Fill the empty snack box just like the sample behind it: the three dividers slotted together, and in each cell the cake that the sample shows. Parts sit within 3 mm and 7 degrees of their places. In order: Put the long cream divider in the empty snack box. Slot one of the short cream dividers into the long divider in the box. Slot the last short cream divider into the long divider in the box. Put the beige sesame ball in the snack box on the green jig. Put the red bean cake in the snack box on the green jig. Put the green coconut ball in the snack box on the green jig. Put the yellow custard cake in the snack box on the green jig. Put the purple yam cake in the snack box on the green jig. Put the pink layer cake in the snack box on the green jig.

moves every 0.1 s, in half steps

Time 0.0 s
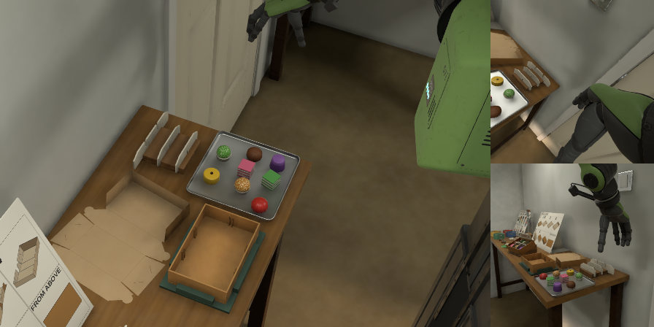C548 R545767581500600500401500511096t515488623i521606624m504606625r487607622e611663560

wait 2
Ri501500500r500489501
Ri502500500m501500500r500458494
Rm502500500r502436467
Rr503448447
Ri501500500r502476456
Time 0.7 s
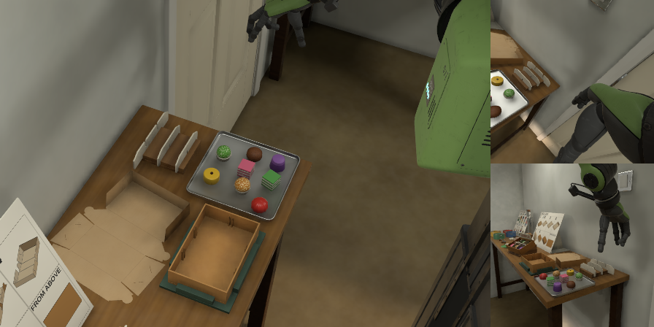C548 R545767581500600500401500511096t515488623i523606624m506606625r489544592e611663560

Rr501496478
Rr500499493
Rr500500495
B496500506
B487500520
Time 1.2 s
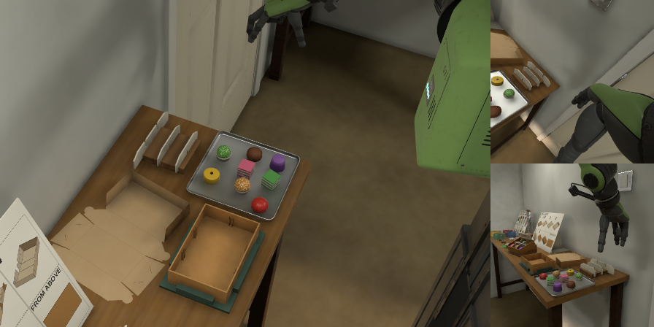C548 R545768580500600500401500510096t515488623i524605624m506606625r490540567e611663560

R500498497 B475499539
B465498554
B461498560
R503498497 B462498557
B469499547
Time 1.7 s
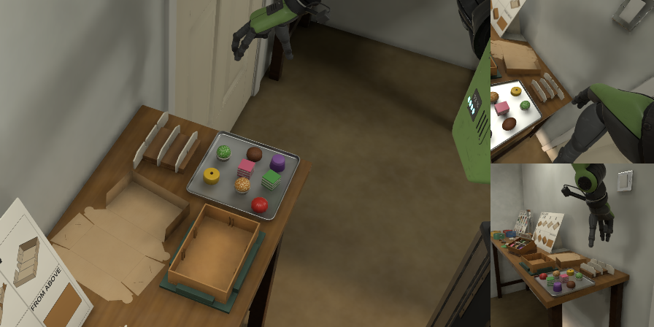C548 R537767564500600500400500492096t515488623i524605624m506606625r490540567e604663557

B479499531
R494502503
R497502503
hold
hold
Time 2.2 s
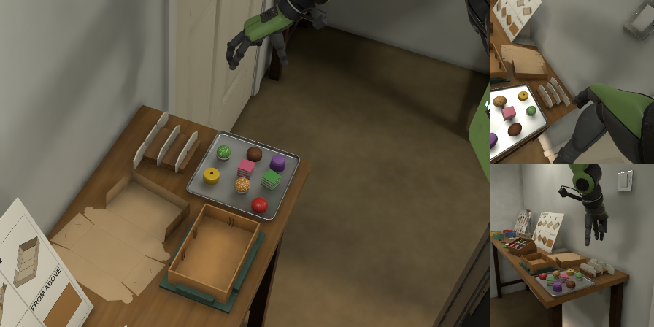C548 R534768559500600500401500487096t515488623i524605624m506606625r490540567e603663555

hold
R496500493504506504500t500502501i500497501m500498500
R486502485505514509500t500510501i500487501m500490500
R481502477508522512500t500511501i500485501m500488500
R480502472511526515500t500514501i500488500m500488500
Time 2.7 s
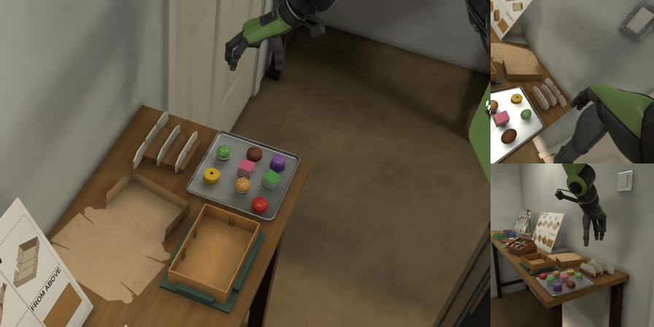C548 R532768557495600504400495496085t515496624i524594626m506598625r490540567e606666555

R481502471513528520500t500512500i500490500m500488500
R480502469515530522500t500512500i500489500m500488500
R473502468515530519500t500512500i500489500m500488500
R459502467515530516500t500512500i500489500m500488500
R439504466515530511500t500511500i500488500m500488500
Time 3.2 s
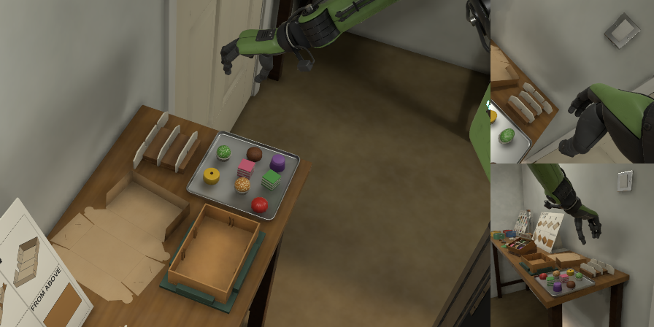C548 R525768550481596520405477521050t515514625i524578626m506580625r490540567e619690550

R422504468514530503500t500509500i500487500m500488500
R408504470509526495500t500509500i500492500m500488500
R398502474505520490500t500510500i500494500m500495500
R391500478501512486500t500504500m500495500
R389498485499506484500t500504500
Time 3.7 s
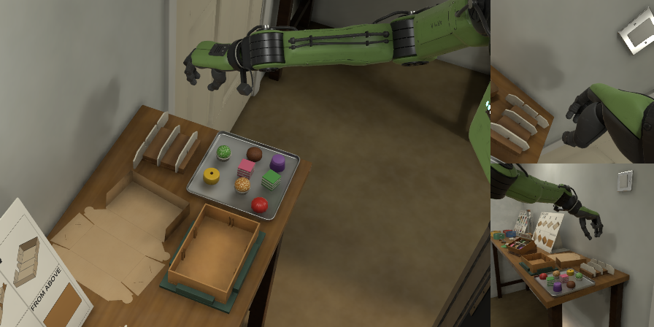C548 R501770542492595529410480539023t515528625i524565626m506566625r490540567e601721524

R397498491498502486500t500503499i500497499m500497499r500500499
R411498495496498487500t501512497i499493498m500494498r500500497
R429498497496498490500t500502500i500499500m501500500r501500500
R445498499497496494500i500502501r500500501
R463498498499496496500
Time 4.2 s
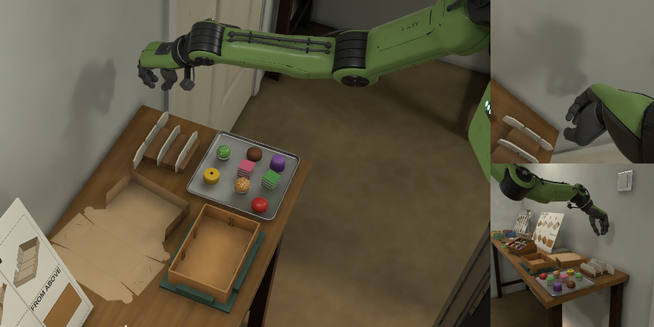C548 R479770540502596526408492538015t515533624i523561625m506563625r490540566e574719510

R475498499i500502500m500501500
R486498499499498499500
R496500498
hold
hold
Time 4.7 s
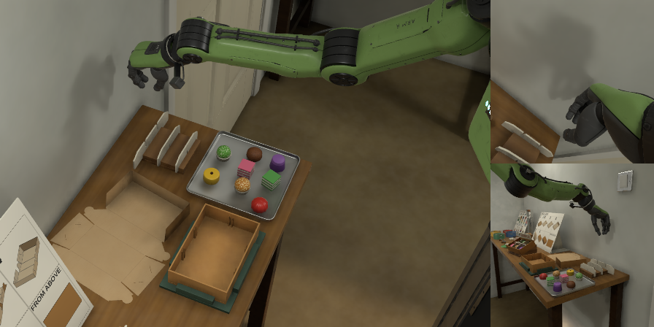C548 R476770539504597526407494537018t515531624i523563625m507564625r490540566e570717508

R501500501
R501508501e500508500
R500520500e500522500
R500536500e500536500
R497546500e499542499
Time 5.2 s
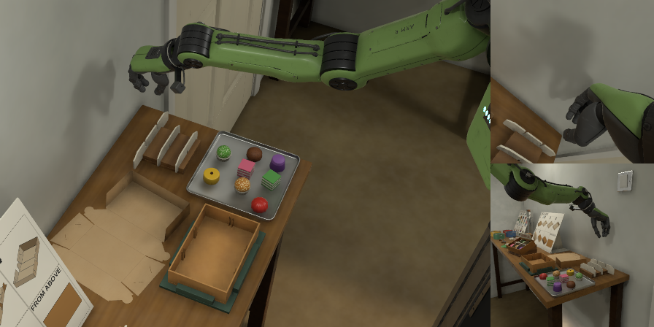C548 R476774539503597526407493537018t515531624i523563625m507564625r490540566e570721508

R499554499e499544499
R499550499e499544499
R501546499e500544500
R500544500e500544500
R500544500e500544500
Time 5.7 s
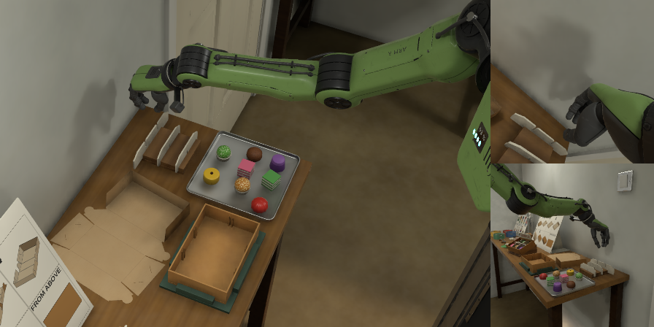C548 R476787539503597525407494537018t515531624i523563625m507564625r490540566e570733507

R500542500e500544500
R500542500e501544501
R500542500e501544501
R501538499e501544501
R500524500e503536503
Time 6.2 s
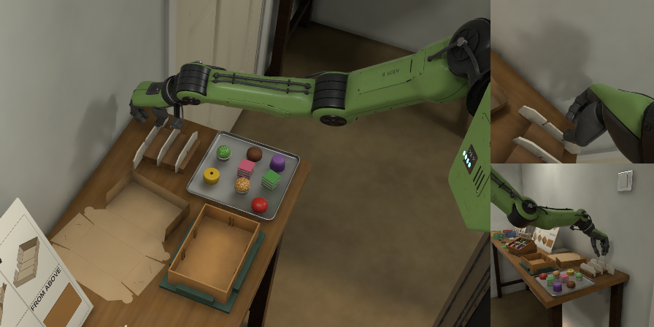C548 R476798539503597525407494537018t515531624i523563625m507564625r490540566e570745507

R500510500e501518501
hold
hold
hold
hold
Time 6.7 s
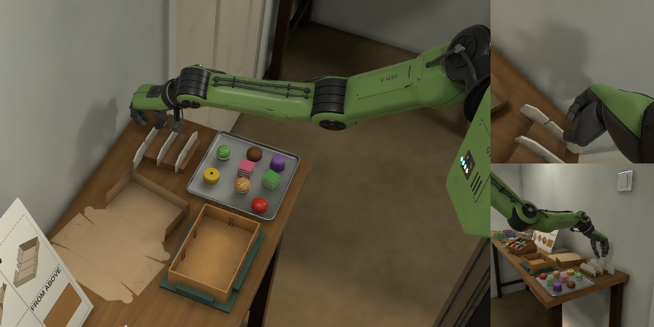C548 R476799539503597526407493537018t515531624i523563625m507564625r490540566e570747508

R500516500499498499500
R499532501500496497500
R497538500499496499500
R497536500
R500530500
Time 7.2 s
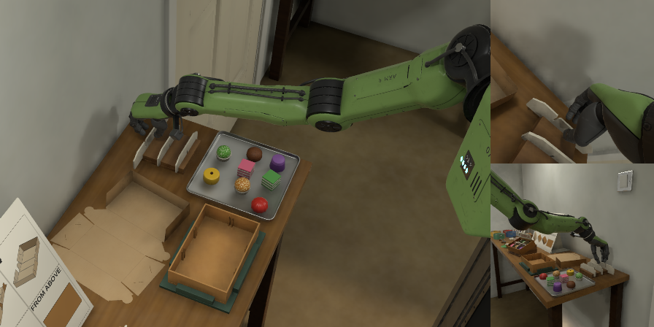C548 R475807539504597525406495535018t515531624i523563625m507564625r490540566e567746506

R500522500499500501500
hold
hold
R500500500
Rt500505500i500495500m500496500
hold
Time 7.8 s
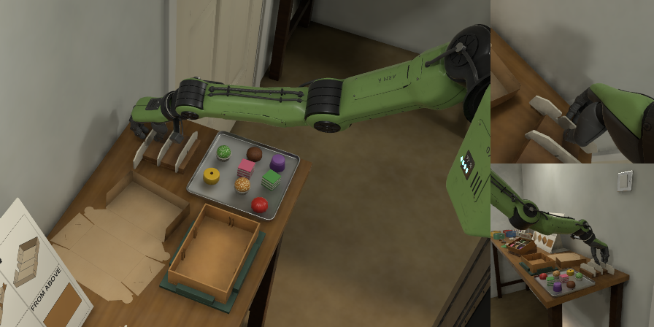C548 R476810539504597524406495535017t515531625i523563625m506563625r490540566e567746505

Rt500505500i500495500m500496500
Rt500505500i500495500m500495500
Rt500505500i500495500
Rt500505500i500495500m500495500
Rt500505500i500494500m500495500
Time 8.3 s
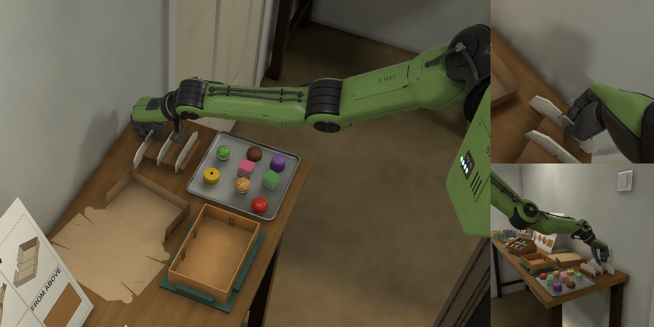C548 R476810539503597524407495535002t515539625i524555626m507556625r490540566e567746505

Rt500500499i500499500m500495500
Rt500504499i500498499m500499500
Rt501509497i499497498m499499498r500500498
Rt501511496i499496498r500500497
Rt501510497m500497498
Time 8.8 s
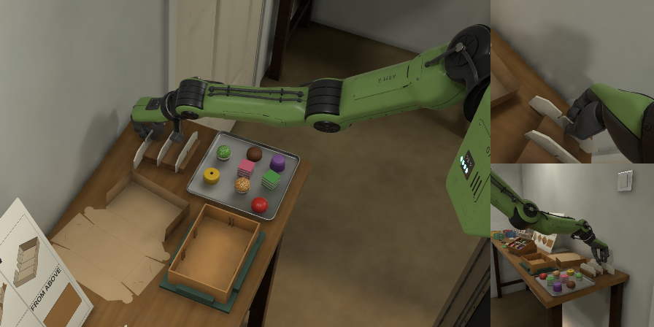C548 R476810539504597524407495535000t515540625i524554626m506555625r490540565e567746505

Ri499495498r500500497
R501494499t500508498r500500497
R501482499e500484500
R500466500r500500497e499464499
R500452500e500454500
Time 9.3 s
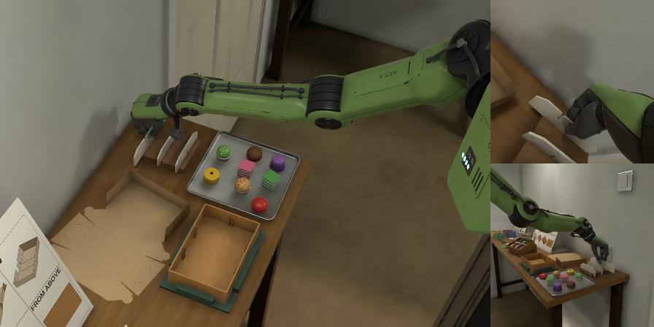C548 R476806539504597524407495535000t515540625i524554625m507555625r490540561e567743505

R501446499e503456503
R500446500t501508497r500501498e501456501
R501456501e500456500
R500470500e494456497
hold
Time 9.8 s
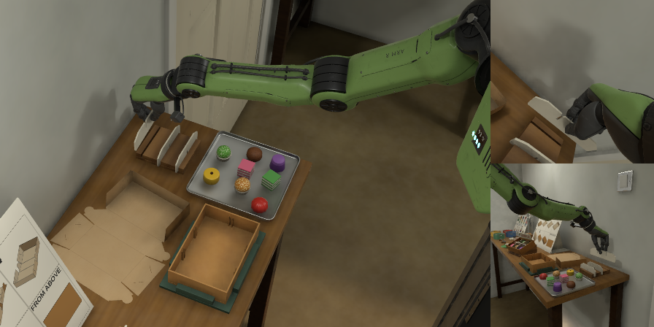C548 R476794540503597524407495535000t515540624i524554625m507555625r490541558e567731505

hold
hold
hold
hold
R518498502500504500500
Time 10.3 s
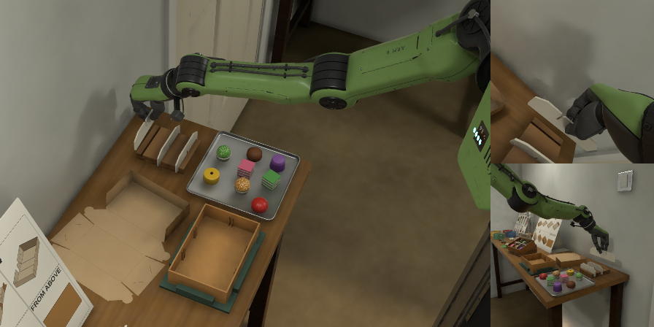C548 R476794539504597524407495535000t515540624i524554625m507555625r490541558e567730505

R537498504499510499500
R558498507499514499500
R572496507497518500500
R590496507497522500500
R599494504499524499500
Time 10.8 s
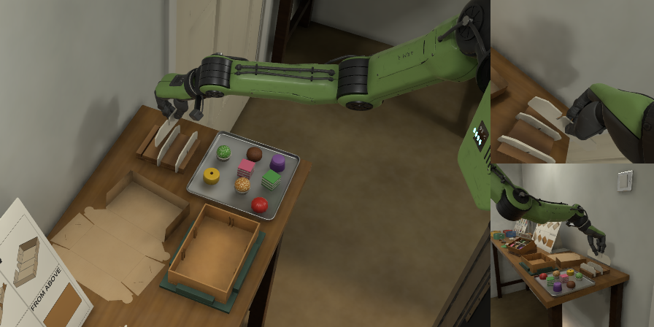C548 R492793541507597522412496548000t515540624i524554625m507555625r490541558e583737512

R605494505499524499500
R605496505500524500500
R605498505500526500500
R605498502499526499500
R603498500500528497500
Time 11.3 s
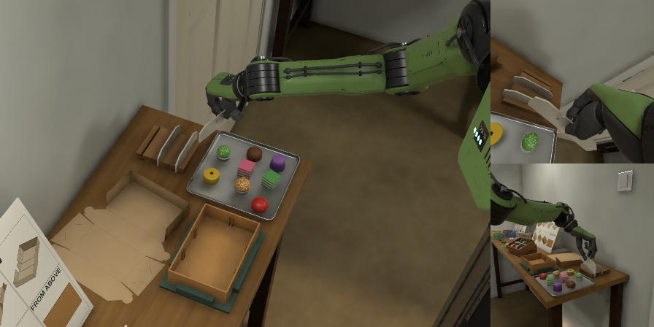C548 R520791542511597519425495566000t515540624i524554625m507555625r490541558e607736524

R605498499501528499500
R605498499501526499500
R603498497503526497500
R603498497503528497500t502509498m499496498r500501499
R602498496503528500500
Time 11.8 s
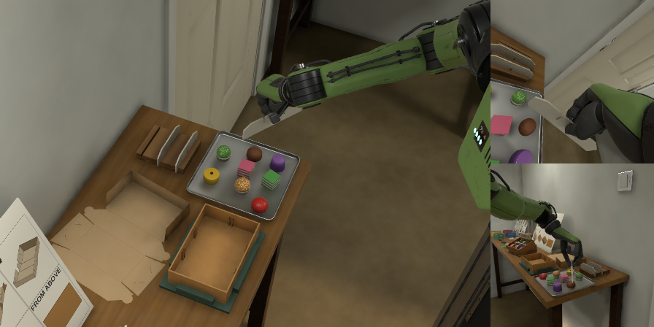C548 R548790542516597518443495582000t515540625i524554625m507555625r490542557e624728534

R595500497503524500500
R584500497503522497500
R572500496503520497500
R558500495501516499500
R545500496501512499500
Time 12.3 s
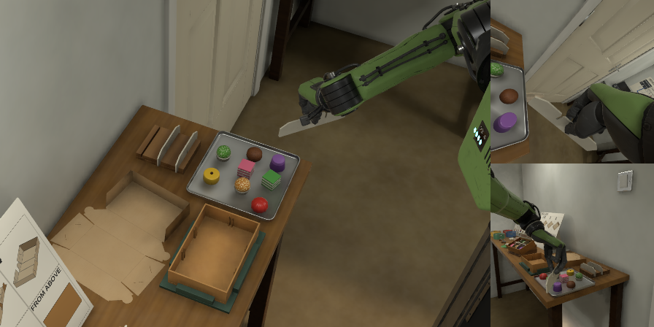C548 R569790541520597517460492591000t516540625i524554625m506555625r490542557e634719538

R533500497501510499500
R518500499
hold
hold
R499500499
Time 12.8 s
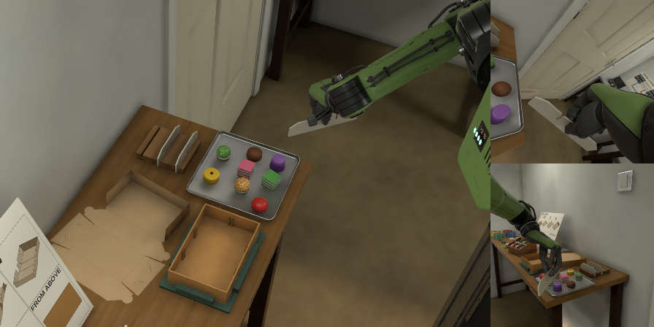C548 R574790541521596516464492593000t516540625i524554625m506555625r490542557e636718539

B500500501
B500500506
B500500516
B500500528
B500500540
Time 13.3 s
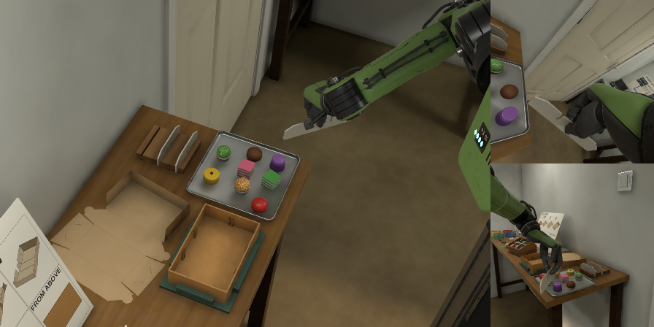C548 R569790538520596517460492591000t516540625i524554625m506555625r490542557e632718539

B500500550
R497498497 B500500559
B500500566
B501500573
B501500577
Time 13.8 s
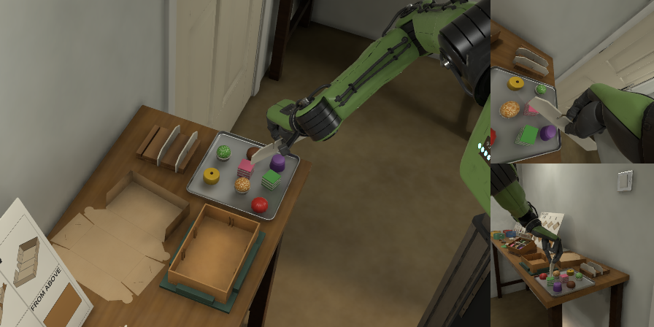C548 R547790520516596521441492580000t516540625i524554625m506555625r490542557e608718534

B501500580
B501500581
B501500580
B500500578
B500500573
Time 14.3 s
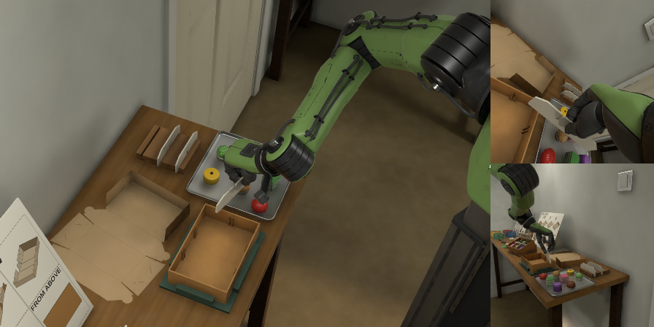C548 R526790489509596525420492560000t516540625i524554625m506555625r490542557e580719521

B501500566
B501500559
B501500551
B501500540
R501500501 B501499529
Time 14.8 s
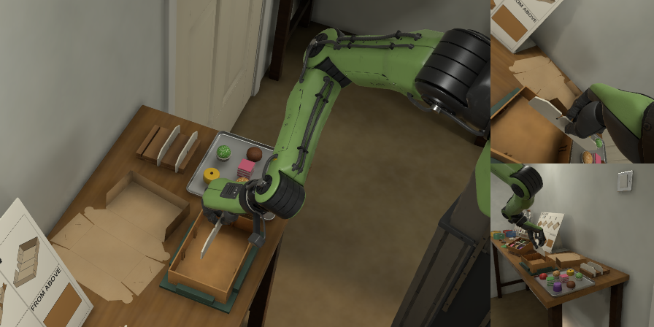C548 R516790465504596526410492542000t516540625i524554625m506555625r490542557e563719506

B501499517
R501500504
hold
hold
hold
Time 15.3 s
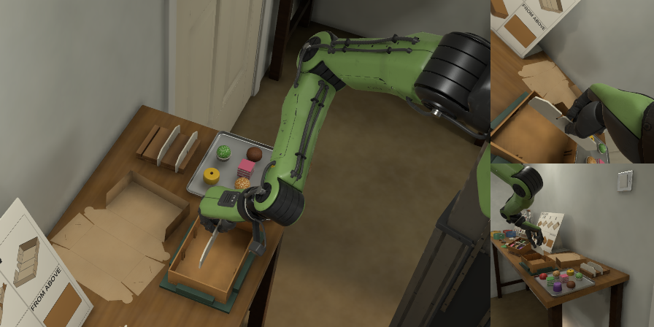C548 R515790461503596526408492539000t516540625i524554625m506555625r490542557e561718504

hold
R499512499499500499500 B500500500
R496524498497500497500
R497530497496500496500
R499526499496498496500
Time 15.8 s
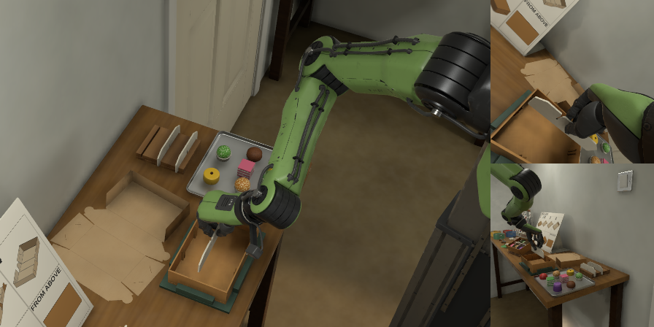C548 R515794461505597525408495539000t516540625i524554625m506555625r490542557e562721503

R499514499
hold
R501500499
hold
hold
R500510500e501512499
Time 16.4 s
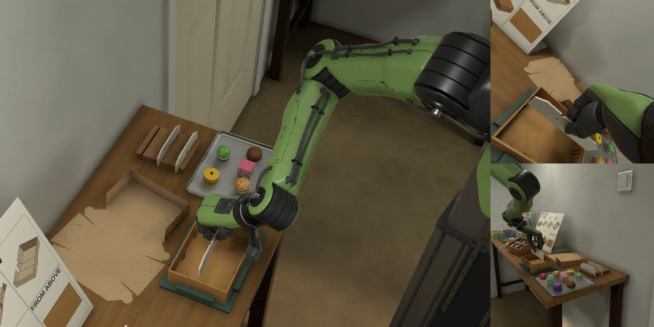C548 R515796461506597524408496539000t516540625i524554625m506555625r490542557e563721503

R500528500e501530499
R500542500e501544499
R501550499e503550497
R501548499t501509497e501548499
R501536499e500540500
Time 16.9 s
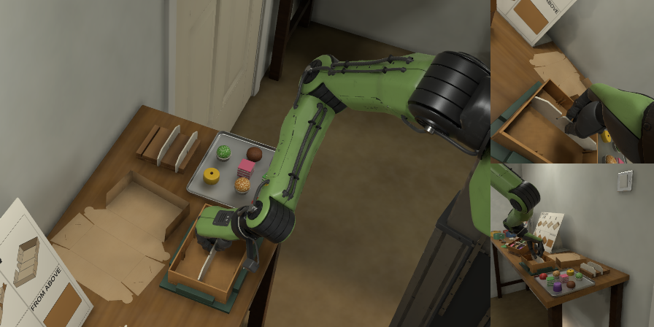C548 R515807461506597524408496539000t516540625i524554625m506555625r490542557e563732503

R500518500e499524499
R500506500
hold
hold
hold
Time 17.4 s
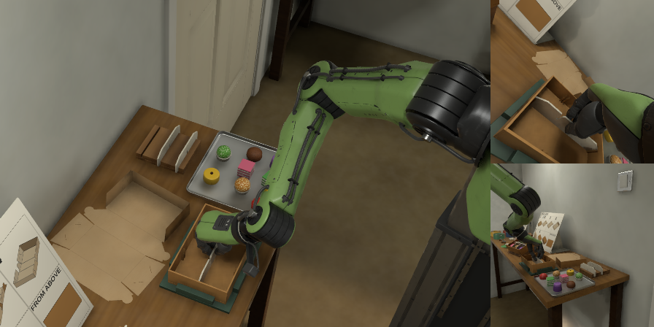C548 R515809461506597524408496539000t515541625i524554625m506555625r490542557e563734503

R500500500t501506498i499497499m500498499
Rt500501500i500499500m500499500
Rt500499500i500501500m500501500
R500498500t500498500i500502500m500502500
Rt500497500i500504500m500504500
Rt500494500i500505500m500505500r500500501
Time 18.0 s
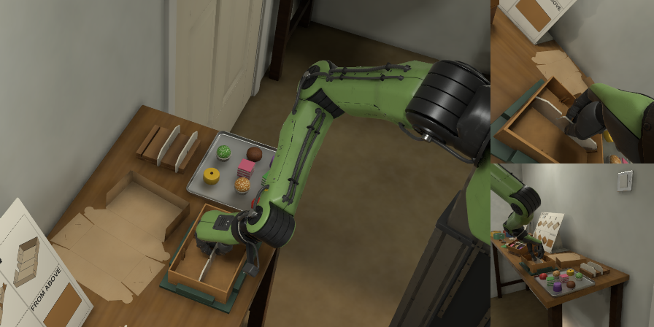C548 R515809461506597524408496539004t515538625i524556626m506557625r490542557e563734503

Rr500499505
Rt500497499m500501500
Rr500499506
R500490500r500499505e500494497
R500478500i499500500e500480497
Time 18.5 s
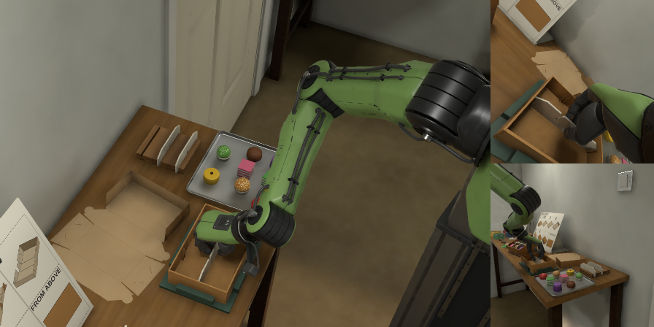C548 R515808461506597524408496539012t515534624i524560626m506560625r490541564e563734503

R500472500e500474497
R500478500e500480500
hold
hold
hold
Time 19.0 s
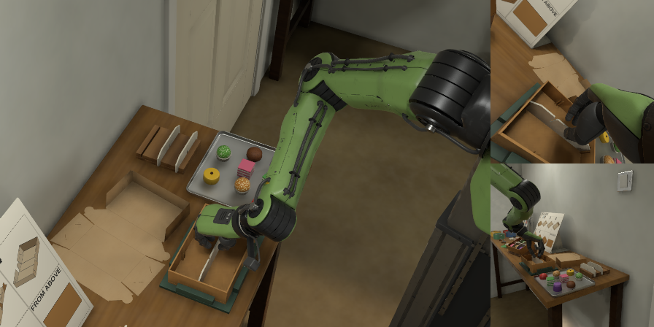C548 R515804461506597524408496539012t515534624i523560626m506560625r490540565e563729503

hold
R499476501503498503500t500497500i500502500m500503500
R494456505505496509500i500503500
R471460519501488513500t500497500m500503500
R448476532496480517500
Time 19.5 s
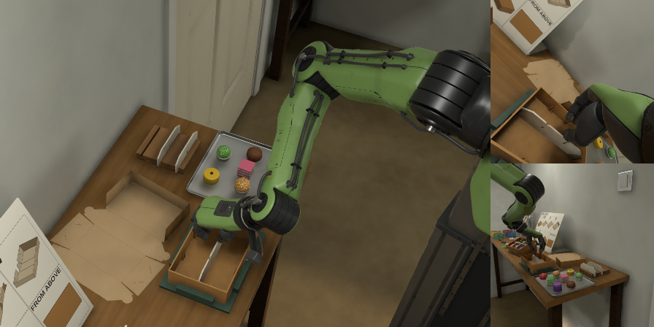C548 R512797462499597526407490535017t515531624i523563626m506563625r490540565e558722506

R426486541495478515500
R413490541497480514500
R407494544497484511500
R407498544495486507500
R414506546493488501500
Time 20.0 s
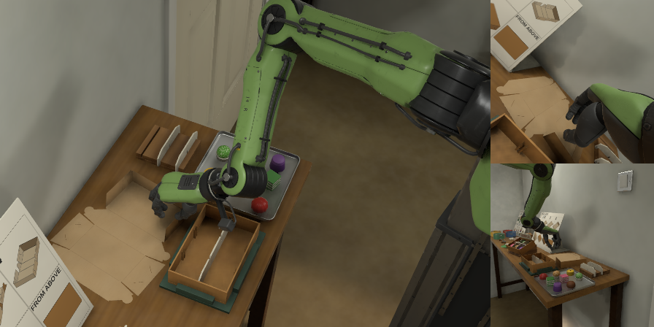C548 R489795473484597520404480519018t515530624i523563626m506563625r490540565e539698504

R423510549490490498500
R434510552489492494500
R440508553489494491500
R437496555492498497500
R434484561497502503500
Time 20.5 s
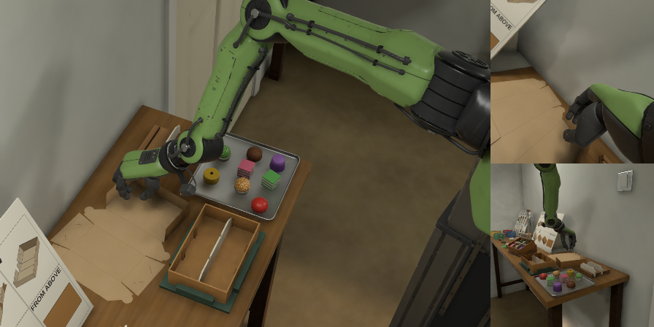C548 R471797487488599510402486515018t515530624i523563626m506563625r490540565e532690499

R440478568502506509500
R455482579505510509500
R486502589500508500500
R514520593492504488500
R536526589488498481500
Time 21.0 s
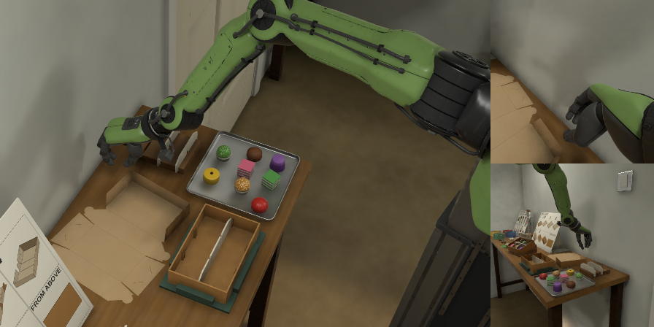C548 R463796508489599510403487520018t515530624i523563626m506563625r490540566e536693502

R546522583487496480500
R549516572485496481500
R551508562485498481500
R546502550488498484500
R541500541491498487500
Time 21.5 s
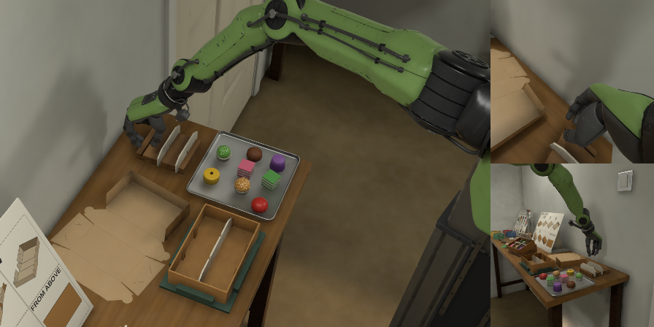C548 R476800526506600497402506517018t515530624i523563626m506563625r490540566e543696507

R533498530493498490500
R525498521493500493500
R512498510
R504498504
hold
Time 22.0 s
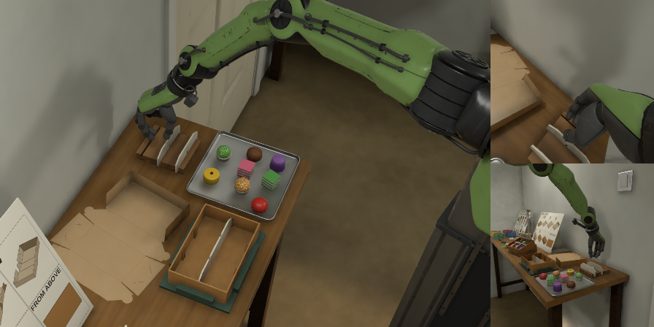C548 R481800531512599492402513517018t515530624i523563626m506563625r490540566e545697509

hold
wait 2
B500500496
B500500484
B500500472
R503500503 B500500472
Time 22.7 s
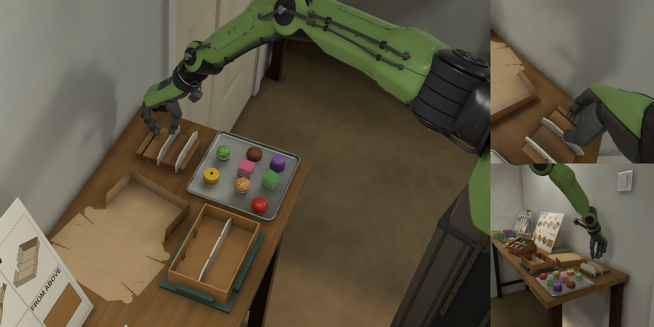C548 R485800537511599492403513521018t515530624i523563626m506563625r490540566e548697513

B500500484
R500498497
hold
hold
hold
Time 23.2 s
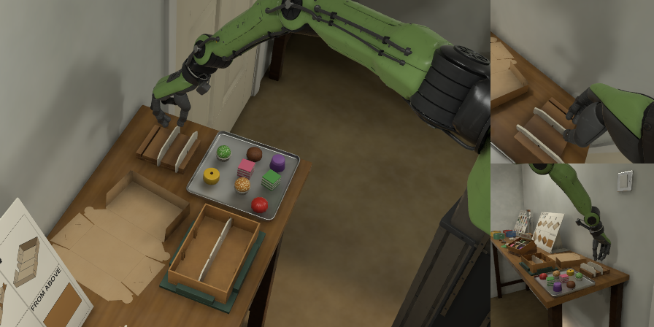C548 R488800541511599492404513523018t515530624i523563626m506563625r490540566e550697515

R501500501
hold
hold
R500504500501504501500
R501510499504508504500
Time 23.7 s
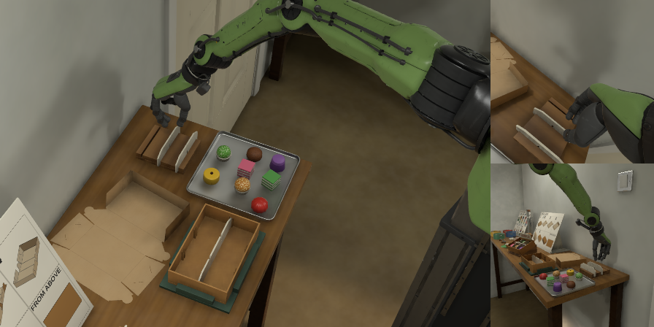C548 R488800541510599492404512524018t515530624i523563626m506563625r490540566e550697515

R501514499507510505500
R501512499508510506500
R501512499510510505500
R502510496511508506500
R502508496513504505500
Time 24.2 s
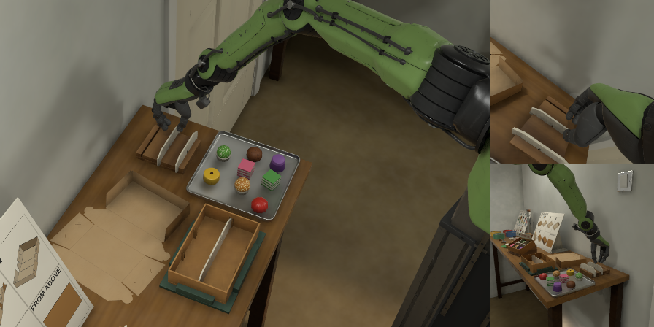C548 R488803541505600499406505533018t515530624i523563626m506563625r490540566e551698516

R503508497515502505500
R501508499515502505500
R500510497511504506500
R501514499505502506500
R501520499503502506500
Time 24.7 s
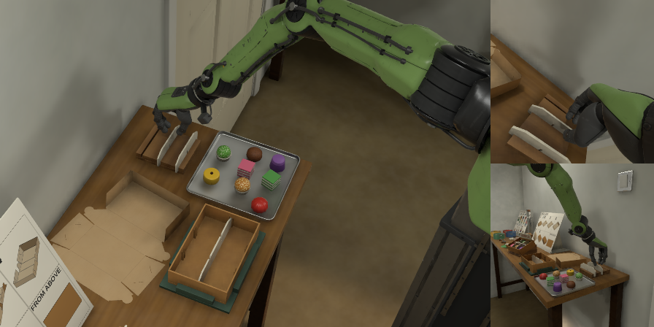C548 R488806541500600509407497536018t515530624i523563626m506563625r490540566e553700516

R500520500
R500516500500500503500
R500508500499500501500
hold
hold
Rt500504500i500495500m500496500
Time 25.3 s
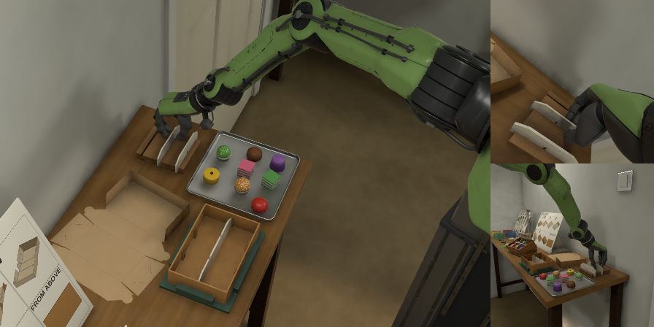C548 R488809541498600509407495536018t515530624i523563626m506563625r490540566e556706516

Ri500494500m500495500
Rt500504500i500494499m500495500
Rt500504500i500493499m500495500
Rt500504500i500494500m500495500
Rt500504500m500495500
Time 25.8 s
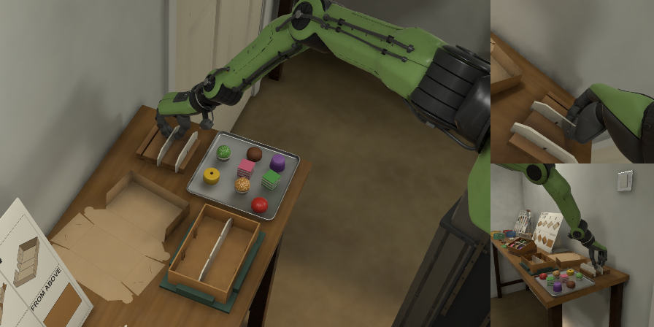C548 R488809541498600509407495536004t515536624i524554625m506556625r490540566e556706516

Rt500504500i500496500m500495500
Rt500501500i500498500m500499500
Rt500505498i499497498m500499498r500500499
Rt501507497i499496498m500498498r500500497
Rt501509497i499495498m500496498
